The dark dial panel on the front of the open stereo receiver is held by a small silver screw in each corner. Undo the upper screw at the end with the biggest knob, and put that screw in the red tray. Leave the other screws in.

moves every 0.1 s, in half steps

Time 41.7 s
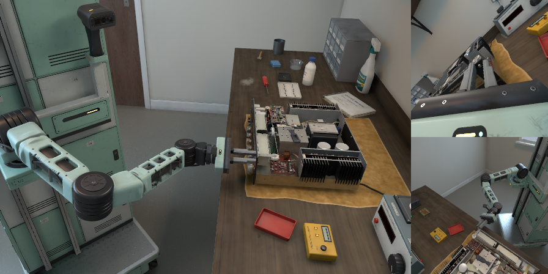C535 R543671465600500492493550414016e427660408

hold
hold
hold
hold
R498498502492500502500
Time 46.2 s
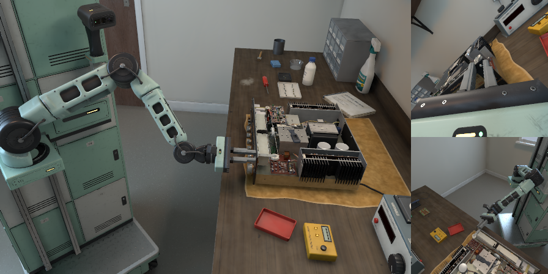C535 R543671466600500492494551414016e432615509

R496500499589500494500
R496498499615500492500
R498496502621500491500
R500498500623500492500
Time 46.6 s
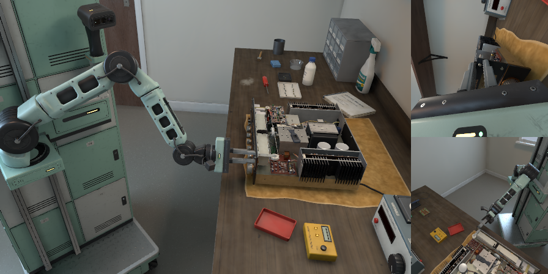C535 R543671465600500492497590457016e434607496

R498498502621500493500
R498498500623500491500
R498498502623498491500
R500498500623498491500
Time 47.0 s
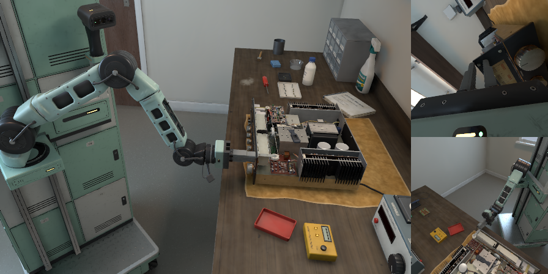C535 R543671466600500491503593538016e435602481

R500496500623498492500
R498498500621498493500
R498500500623498491500
R498500500623500491500
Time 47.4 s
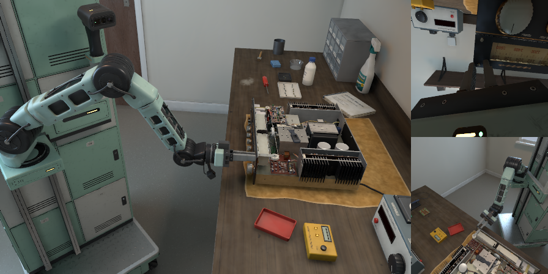C535 R543671466600500492508524597016e436600465

R498500500623500492500
R498498500621498493500
R498498500623498491500
R500498502623500491500
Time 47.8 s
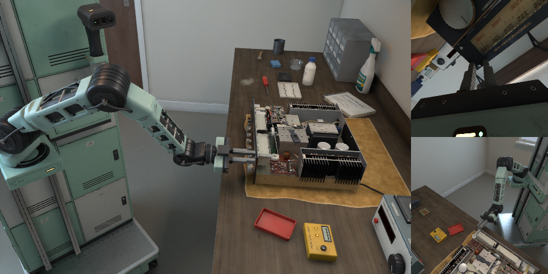C535 R543671465600501492507452588016e436603450

R500498502623500491500
R498498502623498491500
R498498500621498491500
R498498500621498491500e493550426
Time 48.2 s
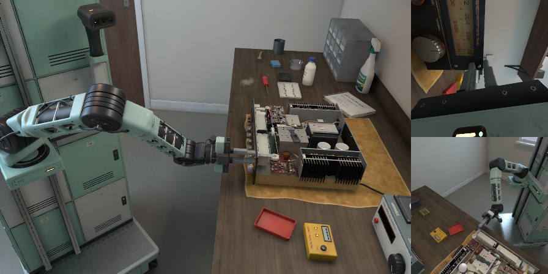C535 R543671466600500492501401513016e435611435

R498498500623500491500
R498500502623500491500
R498500500623500491500
R498498500621498491500
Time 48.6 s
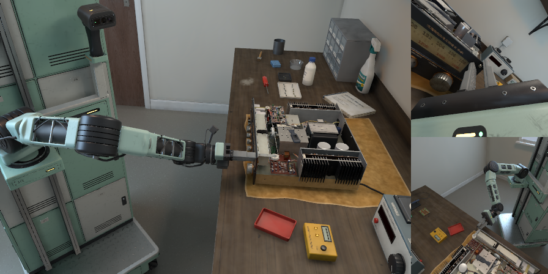C535 R543671466600501492496418444016e433624421

R498498500623500491500
R500498502623500491500
R500498502623500491500
R500498500621500489500
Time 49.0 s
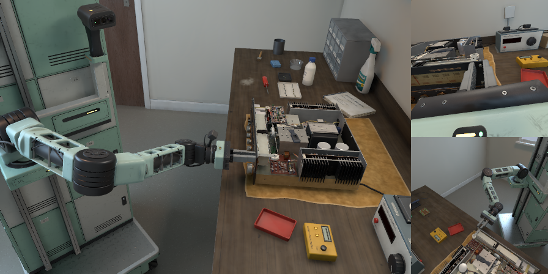C535 R543671466600501492492488401016e430644410

R500498500613500491500
R500500500576500493500
hold
R498498502506500499500
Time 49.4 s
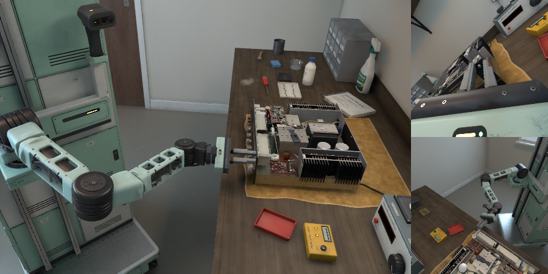C535 R543671465600500492493550414016e427660408

hold
hold
R498498502498500498484
hold
R498498502500500500500
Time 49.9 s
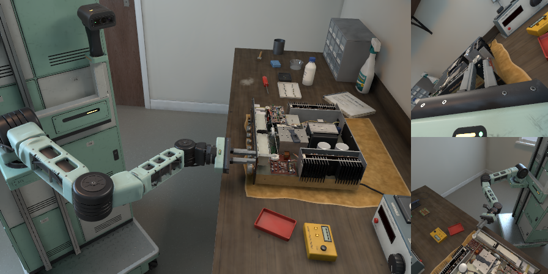C535 R543671465600500492493550414016e427661408

hold
hold
hold
R499498504474500502500
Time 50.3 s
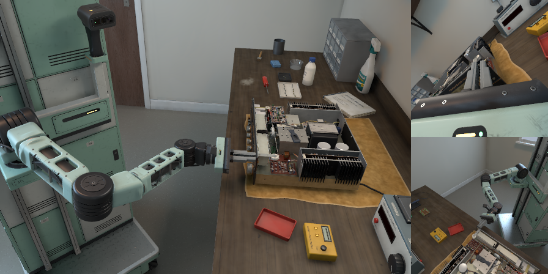C535 R543671465600500492493549413005e427661408

R499498504429500504500e512424506
R499498504395498507500
R499498504379498509500
R499498504375500510500
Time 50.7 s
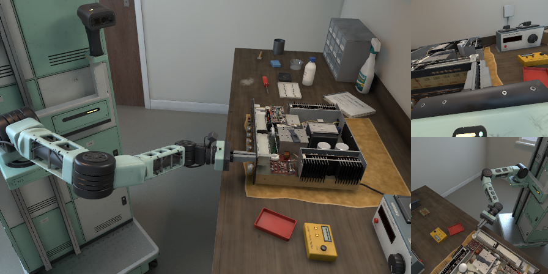C535 R543671465600500492492483402005e430643410

R499498504375500508500
R499498504375500510500
R499498504375500510500
R499498504375500510500
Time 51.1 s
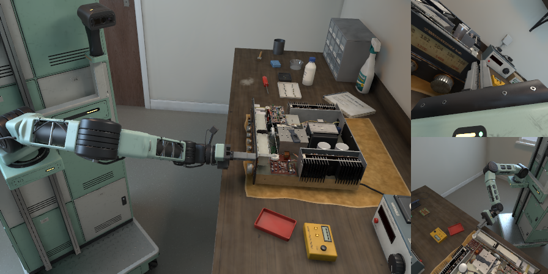C535 R543671465600500492495415447005e433623421

R499498504375498510500
R498498502375500510500
R498498502375500508500
R498496502375500508500
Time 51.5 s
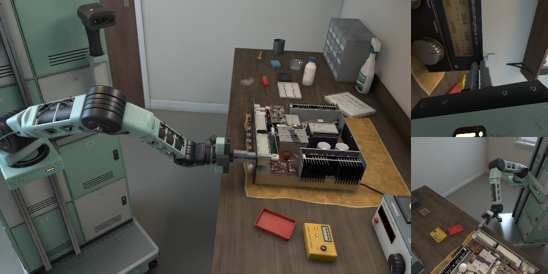C535 R543671465600500492502404527005e435610436

R499496504375500510500
R499496504375500510500
R499496504375500508500
R499496504375500508500
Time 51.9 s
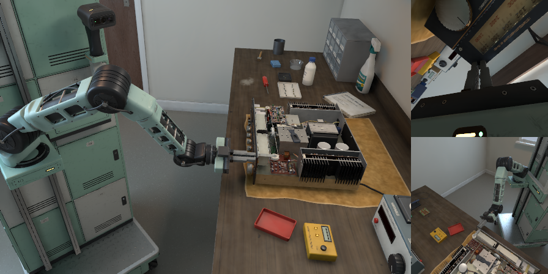C535 R543671465600500492507447584005e436603451

R499496504375500508500
R499496504375500510500
R499496504377500509500
R499496504375500508500
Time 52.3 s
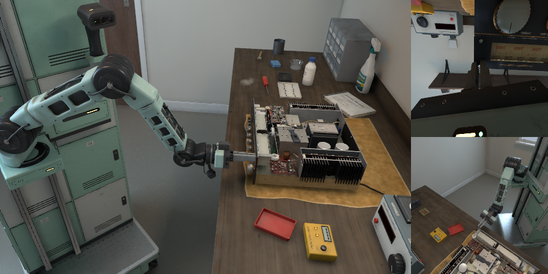C535 R543671465600501492507537592005e436600466

R499496504375498508500
R499496504377500508500
R499496504377500508500e495516585
R499496504375500508500
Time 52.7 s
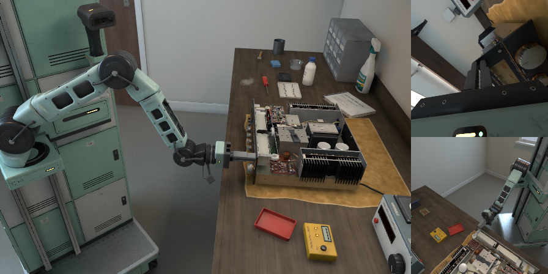C535 R543671465600500492502594534005e435602482

R499496504375500508500
R499496504375500508500
R499496504375498508500
R499498504377498508500
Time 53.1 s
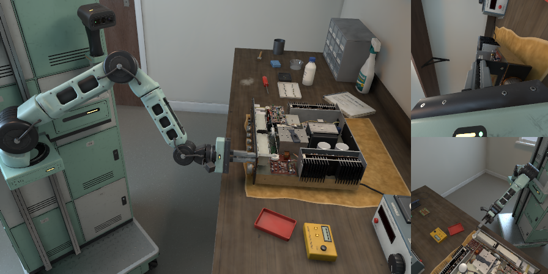C535 R543671465600500492496588454005e434607497

R499498504375500508500
R499496504399500507500
R499496504443500503500
hold
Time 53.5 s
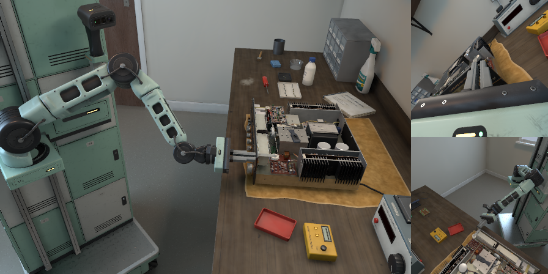C535 R543671465600500492493550414005e432616509

hold
hold
R499496504500498500511
hold
hold
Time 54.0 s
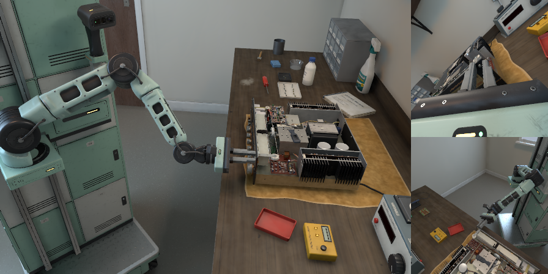C535 R543671465600500492493550414016e432616509

hold
R498500500524500499500
R498500498569500495500
R498498498605500493500
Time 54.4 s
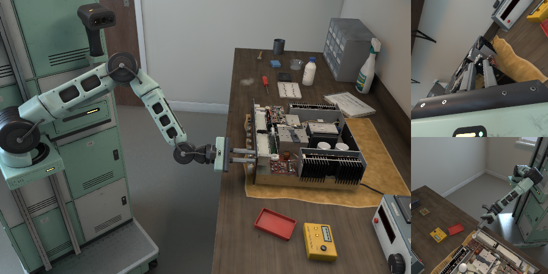C535 R543671465600500492495572431016e433613506

R498498500621500491500
R498498500623500492500
R498498500623500492500
R498496500623498492500
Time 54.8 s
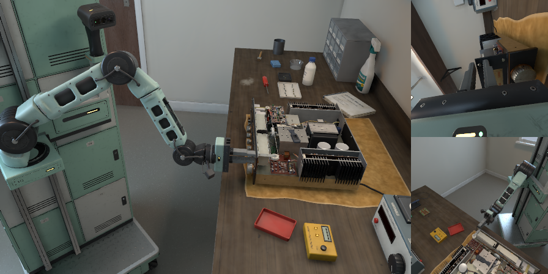C535 R543671465600500492500600508016e435604491

R498498502623498491500
R498498500623500491500
R498498502621500491500
R500498500621498493500
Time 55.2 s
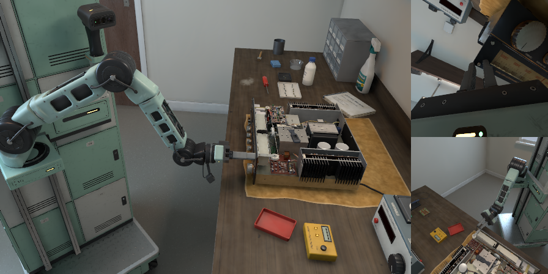C535 R543671466600500491507561579016e436601475

R500500500623498492500
R498498500623498491500
R498498500623500491500
R498498500623498491500
